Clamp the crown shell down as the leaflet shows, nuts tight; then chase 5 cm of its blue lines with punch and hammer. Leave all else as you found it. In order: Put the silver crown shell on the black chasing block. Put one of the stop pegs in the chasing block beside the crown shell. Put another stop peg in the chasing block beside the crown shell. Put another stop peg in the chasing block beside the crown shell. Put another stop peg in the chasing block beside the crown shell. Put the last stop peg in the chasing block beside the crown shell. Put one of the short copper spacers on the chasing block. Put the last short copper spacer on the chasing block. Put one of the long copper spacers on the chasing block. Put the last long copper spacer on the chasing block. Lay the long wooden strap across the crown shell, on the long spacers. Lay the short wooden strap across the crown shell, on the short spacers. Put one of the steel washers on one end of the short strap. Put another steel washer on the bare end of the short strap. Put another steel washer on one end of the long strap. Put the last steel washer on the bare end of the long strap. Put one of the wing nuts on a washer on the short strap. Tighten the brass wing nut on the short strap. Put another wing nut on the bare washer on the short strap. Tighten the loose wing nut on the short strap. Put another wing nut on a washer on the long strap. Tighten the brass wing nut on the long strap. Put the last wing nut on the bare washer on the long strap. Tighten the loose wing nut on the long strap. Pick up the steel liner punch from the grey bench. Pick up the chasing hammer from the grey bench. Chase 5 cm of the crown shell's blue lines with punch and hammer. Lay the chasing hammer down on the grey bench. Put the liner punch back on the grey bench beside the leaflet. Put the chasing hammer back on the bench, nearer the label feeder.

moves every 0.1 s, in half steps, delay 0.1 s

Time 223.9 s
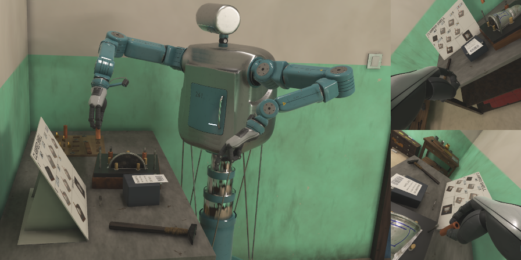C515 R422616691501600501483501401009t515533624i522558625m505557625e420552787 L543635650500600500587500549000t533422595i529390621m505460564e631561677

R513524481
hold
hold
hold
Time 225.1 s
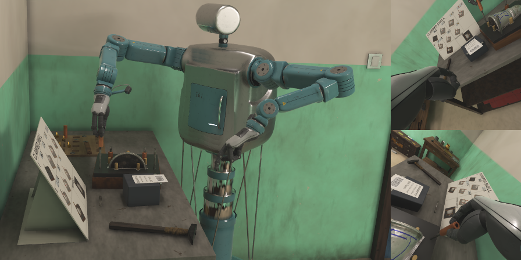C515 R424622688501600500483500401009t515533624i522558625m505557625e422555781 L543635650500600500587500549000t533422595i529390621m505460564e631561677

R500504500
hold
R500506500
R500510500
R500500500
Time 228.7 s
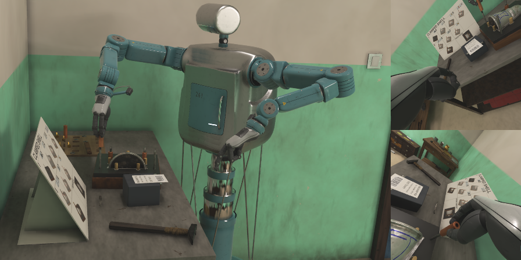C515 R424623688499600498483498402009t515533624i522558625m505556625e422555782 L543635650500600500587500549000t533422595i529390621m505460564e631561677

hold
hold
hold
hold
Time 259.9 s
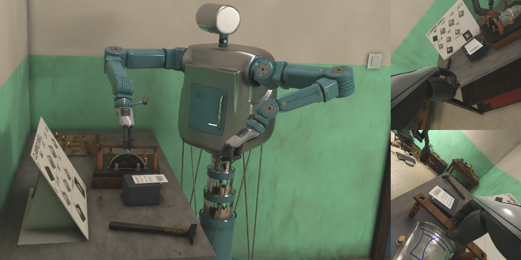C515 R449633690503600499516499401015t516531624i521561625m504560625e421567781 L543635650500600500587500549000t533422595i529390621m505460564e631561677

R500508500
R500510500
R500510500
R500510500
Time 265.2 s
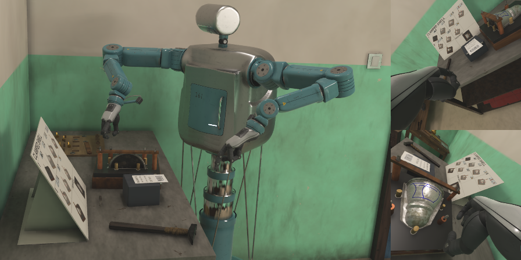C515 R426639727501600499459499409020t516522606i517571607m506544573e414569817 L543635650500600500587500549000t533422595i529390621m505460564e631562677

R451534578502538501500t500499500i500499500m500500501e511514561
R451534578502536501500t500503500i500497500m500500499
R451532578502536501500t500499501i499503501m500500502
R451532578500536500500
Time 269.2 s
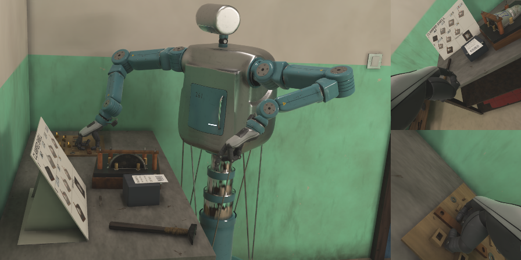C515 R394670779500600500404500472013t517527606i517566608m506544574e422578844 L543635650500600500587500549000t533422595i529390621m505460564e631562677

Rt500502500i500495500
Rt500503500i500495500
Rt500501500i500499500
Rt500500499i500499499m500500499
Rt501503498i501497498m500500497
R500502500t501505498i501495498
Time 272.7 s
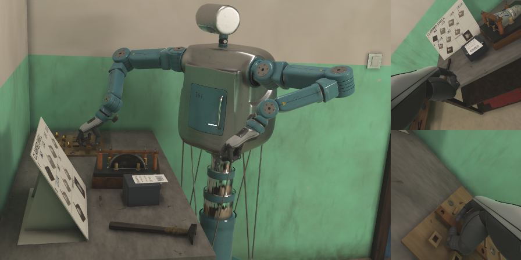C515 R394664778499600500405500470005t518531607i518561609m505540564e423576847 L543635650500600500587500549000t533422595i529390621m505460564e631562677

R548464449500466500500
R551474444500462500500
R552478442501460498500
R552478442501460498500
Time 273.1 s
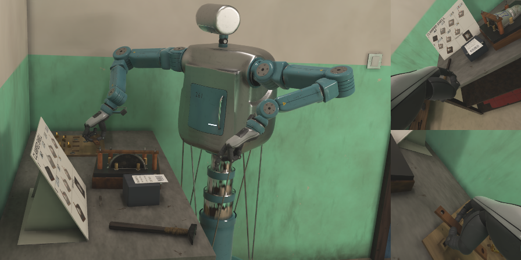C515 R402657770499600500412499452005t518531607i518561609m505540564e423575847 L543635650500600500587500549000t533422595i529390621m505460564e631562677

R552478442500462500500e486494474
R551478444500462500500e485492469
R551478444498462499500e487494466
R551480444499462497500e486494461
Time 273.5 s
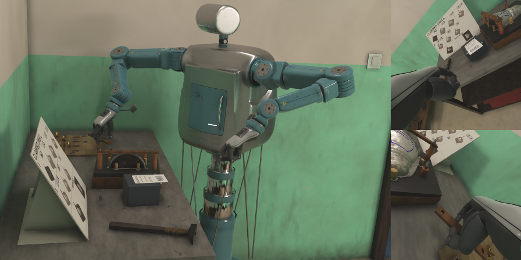C515 R415651756499600501432500426005t518531607i518561609m505540564e420574841 L543635650500600500587500549000t533422595i529390621m505460564e631562677

R552478442500462500500
R552478442500462500500
R551478444500460500500
R551478444500460500500
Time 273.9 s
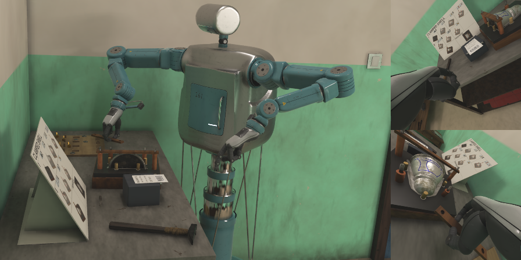C515 R426647744499600500455500410005t518531607i518561609m505540564e417573832 L543635650500600500587500549000t533422595i529390621m505460564e631562677

R552478442500462500500
R552478442501462498500e489478439
R551478444499462497500e495476437
R550478443498462499500e498474434
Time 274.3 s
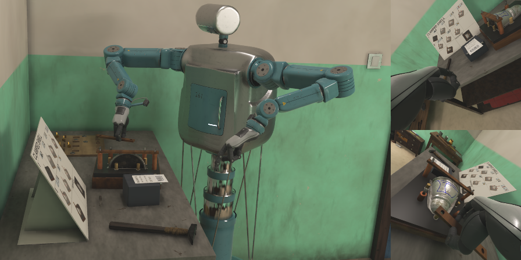C515 R436643733499600500479500402005t518531607i518561609m505540564e415570820 L543635650500600500587500549000t533422595i529390621m505460564e631562677

R551482446500462500500e500478434
R545488450500466500500e503482437
R531506464500476500500
R517522481500486500500
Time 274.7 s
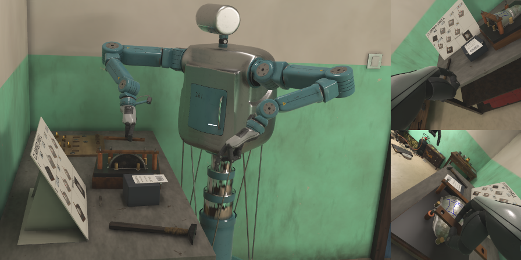C515 R448639721499600500510500401005t518531607i518561609m505540564e415565806 L543635650500600500587500549000t533422595i529390621m505460564e631562677

R508522494
hold
hold
hold
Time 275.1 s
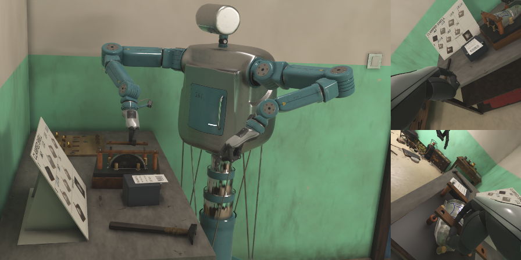C515 R450642718499600500516500401005t518531607i518561609m505540564e415566802 L543635650500600500587500549000t533422595i529390621m505460564e631562677

R500502500498500499500
R502506501
R504510501496502499500
R504510501
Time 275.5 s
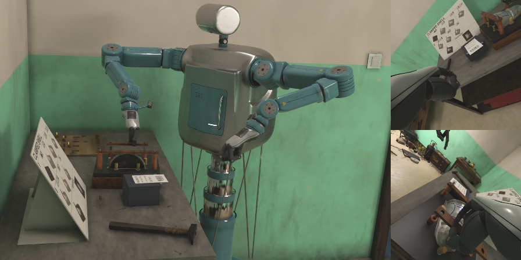C515 R450643718500600499516500401005t518531607i518561609m505540564e415567802 L543635650500600500587500549000t533422595i529390621m505460564e631562677

R502508501
R501504498
R501504498
R500504500
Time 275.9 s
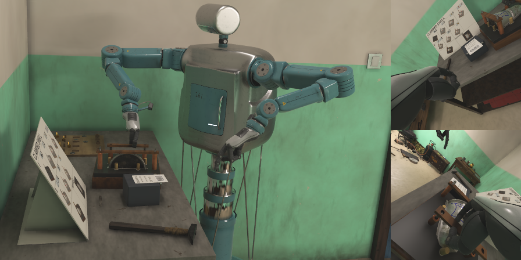C515 R451644718500600498516498401005t518531607i518561609m505540564e415569802 L543635650500600500587500549000t533422595i529390621m505460564e631562677

R499504502
R500506500
R500508500
R500508500
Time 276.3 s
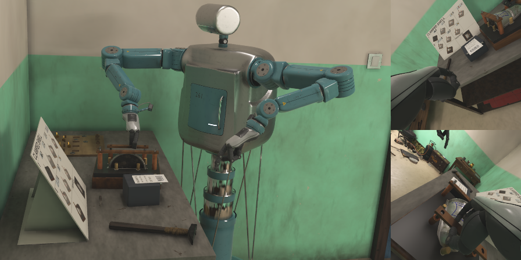C515 R451645718500600498516498401005t518531607i518561609m505540564e415570802 L543635650500600500587500549000t533422595i529390621m505460564e631562677

R500508500
R500510500
R500510500
R500510500
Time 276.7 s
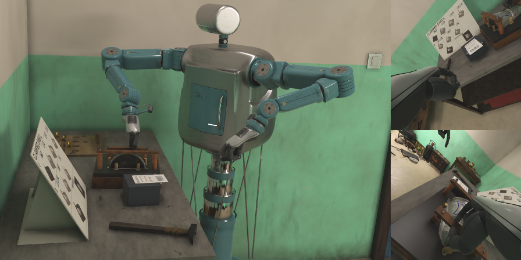C515 R451647718500600498516498401005t518531607i518561609m505540564e415571802 L543635650500600500587500549000t533422595i529390621m505460564e631562677

R500510500
R500510500
R500510500
R500508500
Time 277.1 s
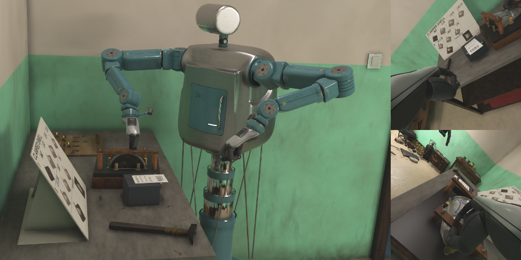C515 R451650718500600498516498401005t518531607i518561609m505540564e415573802 L543635650500600500587500549000t533422595i529390621m505460564e631562677

hold
R500500500
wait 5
Rt500506497i501493497
Rt500501500i500499500
Rt500499500i500501500
Rt500498500i500502500
Rt500497500i500502499
Rt500497500i500502500
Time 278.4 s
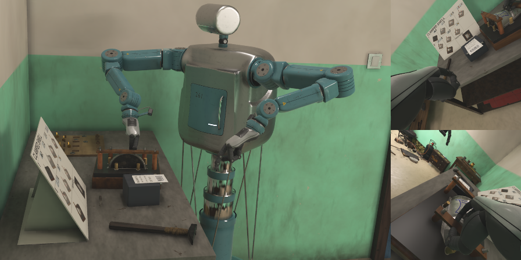C515 R451650718500600498516498401008t518529607i518563609m505540564e415573802 L543635650500600500587500549000t533422595i529390621m505460564e631562677

Rt499495500i499506500m500501503
Rt499498499i499505499m501501505
Rm501501506
Ri500500499m501501505
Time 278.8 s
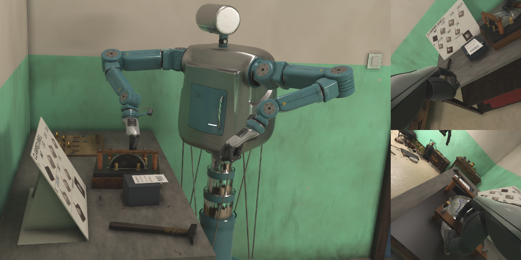C515 R451650718500600498516498401015t517525607i517568608m506541568e415573802 L543635650500600500587500549000t533422595i529390621m505460564e631562677

Rm500502505
hold
hold
R500480500t500498500i500502500
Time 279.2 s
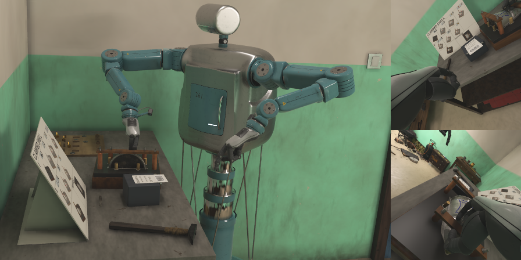C515 R451650718500600498516498401015t517525606i517568607m506543573e415573802 L543635650500600500587500549000t533422595i529390621m505460564e631562677

R497458501
R482444510500508500500
R462448525501518498500
R444476540501528498500
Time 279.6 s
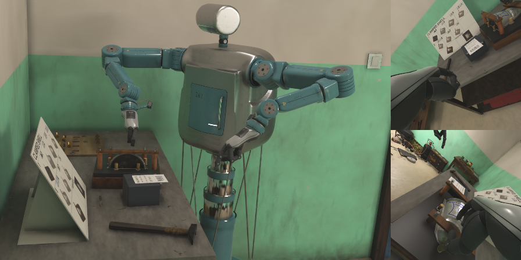C515 R448641720500600498512498401018t517524606i517570607m506543574e415569804 L543635650500600500587500549000t533422595i529390621m505460564e631562677

R430510548500534500500
R423526551502538501500e502514560
R422528553502538501500e506512557
R423528551500538500500e507512558
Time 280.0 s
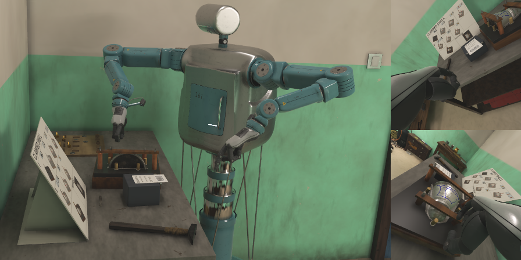C515 R435642728500600498490498401018t517523606i517570607m506543574e414569818 L543635650500600500587500549000t533422595i529390621m505460564e631562677

R423528551500538500500
R422528553502538501500
R420528553502538501500
R421528551500538500500
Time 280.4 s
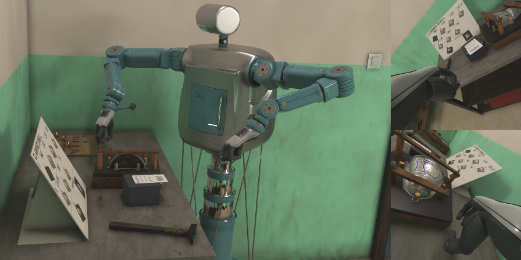C515 R417649741500600499459499409018t517523606i517570607m506543574e416572829 L543635650500600500587500549000t533422595i529390621m505460564e631562677

R423528551500538500500
R423528551502538501500
R423528551502538501500e505504515
R423528551500538500500e504502512
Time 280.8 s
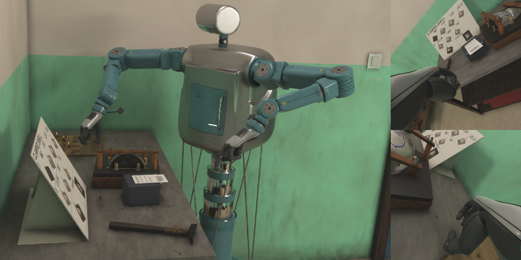C515 R400655752500600499435500424018t517523606i517570607m506543574e418574836 L543635650500600500587500549000t533422595i529390621m505460564e631562677

R423528551500538500500e502504505
R425530550500536500500
R433532546502532501500
R455536531502522501500
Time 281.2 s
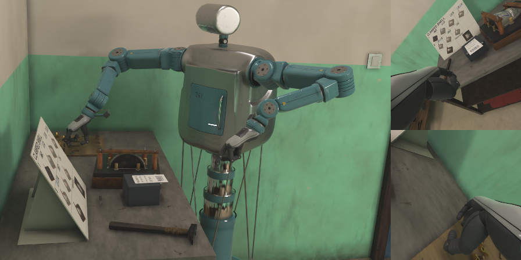C515 R384661762501600499417500444018t517523606i517570607m506543574e419575838 L543635650500600500587500549000t533422595i529390621m505460564e631561677

R478538514499512502500
R492526504499504502500
hold
hold
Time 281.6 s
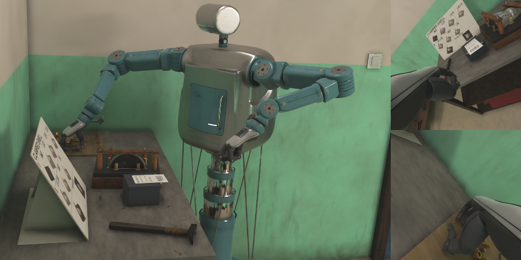C515 R379667765500600500413500451018t517523606i517570607m506543574e419578836 L543635650500600500587500549000t533422595i529390621m505460564e631562677

hold
R500502500
R500506500
R503510499
R503512499
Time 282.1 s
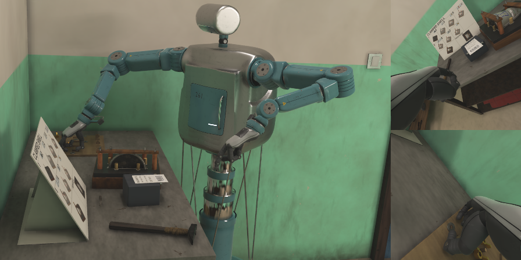C515 R379668765500600499413500450018t517523606i517570607m506543574e419579836 L543635650500600500587500549000t533422595i529390621m505460564e631562677

R502512501502500501500
R500508500
R500506500
R500506500
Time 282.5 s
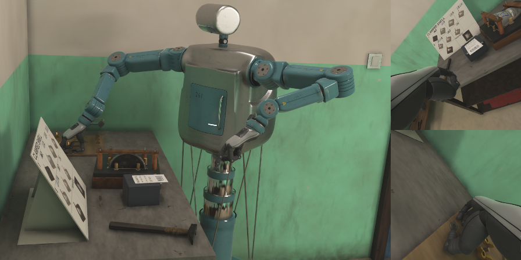C515 R379670765500600500413500450018t517523606i517570607m506543574e419580835 L543635650500600500587500549000t533422595i529390621m505460564e631562677

R500506500
R500500500
Ri499501501
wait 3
Ri500501501
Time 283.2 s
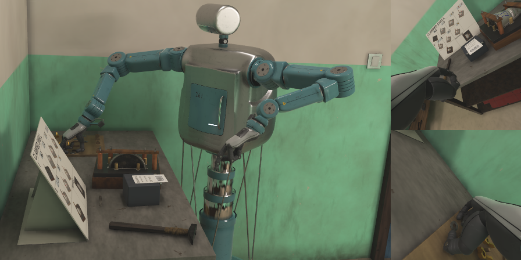C515 R379670765500600500413500450018t517523606i517570607m506543574e419580834 L543635650500600500587500549000t533422595i529390621m505460564e631562677

hold
Rt500505500i500496500
Ri500495500
hold
Rt500502500i500495500
Ri500495500
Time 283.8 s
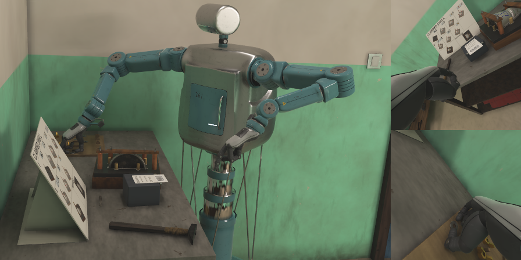C515 R379670765500600500413500450012t517528606i517566607m506543574e419580834 L543635650500600500587500549000t533422595i529390621m505460564e631562677

Rt500502500
Rt500503500i500495500
Rt500499500i500499500
Rt500501499i500498499m500500499
Rt501503498i501497498m500500497
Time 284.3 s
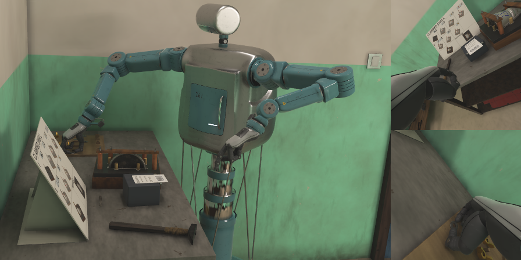C515 R379670765500600500413500450008t517529607i518562608m506543574e419580834 L543635650500600500587500549000t533422595i529390621m505460564e631562677

Rt501504499m500500497
R500502500m500500497
Rm500500497
Ri500496499m500500497
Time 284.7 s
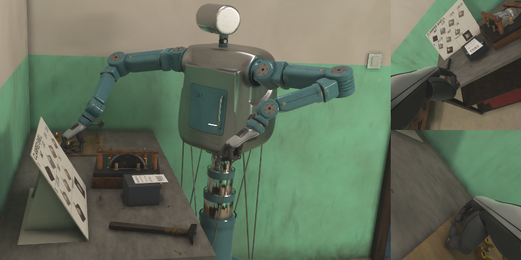C515 R379670765500600500413500450008t518530606i518562608m506543571e419580834 L543635650500600500587500549000t533422595i529390621m505460564e631562677

hold
Rm500500497
hold
R500496500
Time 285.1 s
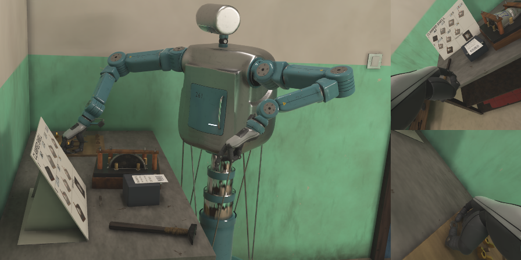C515 R379670765500600500413500450008t518530607i518562608m506543567e419580834 L543635650500600500587500549000t533422595i529390621m505460564e631562677

R500482500m500501499
R503464497
R517444483500494500500
R533436465500488500500
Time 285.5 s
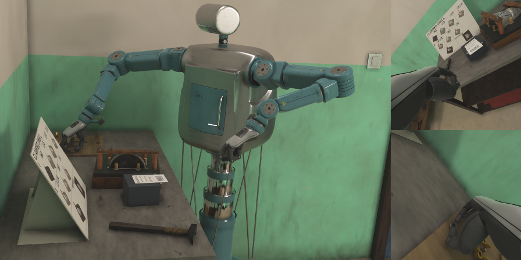C515 R380666765500600500413500450008t518530607i518562608m506544565e419578836 L543635650500600500587500549000t533422595i529390621m505460564e631562677

R551446446500482500500
R564460433500478500500
R567466428500476500500e488490466
R567466430501476498500
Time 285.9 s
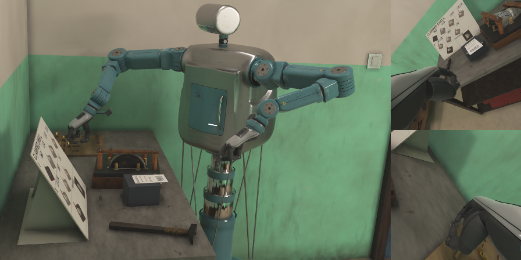C515 R390655755499600500420500440008t518530607i518562608m506544565e418575835 L543635650500600500587500549000t533422595i529390621m505460564e631562677

R567466430501478498500
R567466428500478500500
R569466429500476500500
R569466429500476500500e490486444
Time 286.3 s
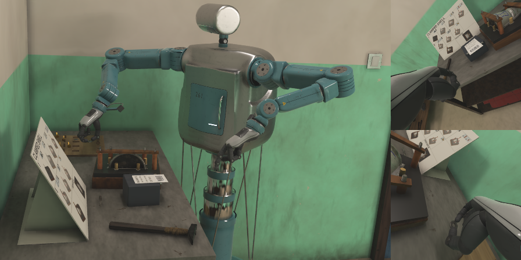C515 R404648740500600500431500428008t518530607i518562608m506544565e416574826 L543635650500600500587500549000t533422595i529390621m505460564e631562677

R569468431501476498500e492484438
R567468430499476497500e496486439
R564470431498478499500e499488436
R557480439500480500500
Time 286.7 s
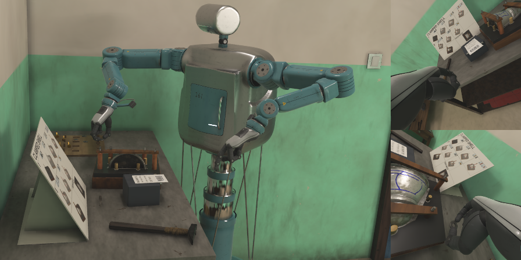C515 R419641725500600500445500416008t518530607i518562608m506544565e414571814 L543635650500600500587500549000t533422595i529390621m505460564e631562677

R539504461500486500500t499501499
R520520479i501497498m500500501
R506518494498498499500m500500502
Rm500500502
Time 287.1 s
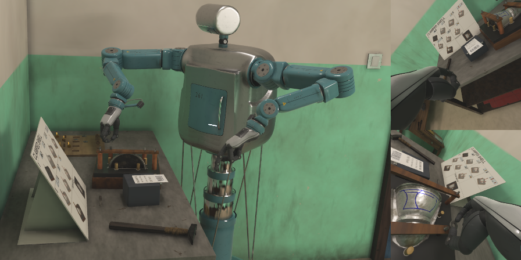C515 R428640716500600500454500411008t518530607i518562608m506544565e415572804 L543635650500600500587500549000t533422595i529390621m505460564e631562677

Rm500500502
hold
hold
R500504500
R500508500
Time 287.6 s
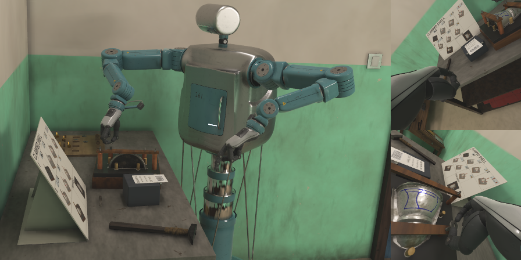C515 R428641716500600500454500411008t518530607i518562608m506544568e415572804 L543635650500600500587500549000t533422595i529390621m505460564e631562677

R499512502
R499512502
R497512501
R498510499
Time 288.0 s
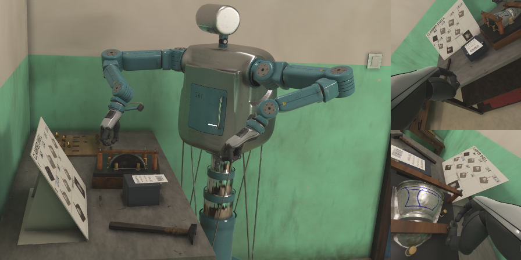C515 R428643716500600500454500411008t518530607i518562608m506544568e415573804 L543635650500600500587500549000t533422595i529390621m505460564e631562677

R500508500501500498500
hold
R500504500500500500500
R500504500
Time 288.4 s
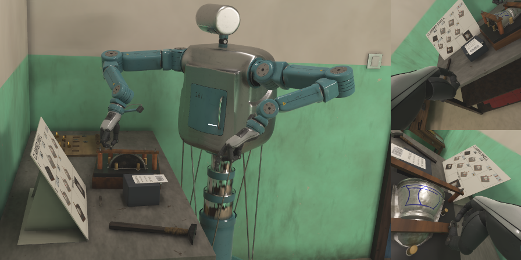C515 R428645716501600500454500411008t517530607i518562608m506544568e415574804 L543635650500600500587500549000t533422595i529390621m505460564e631562677

R500506500
R500506500
R498508499
R498508499
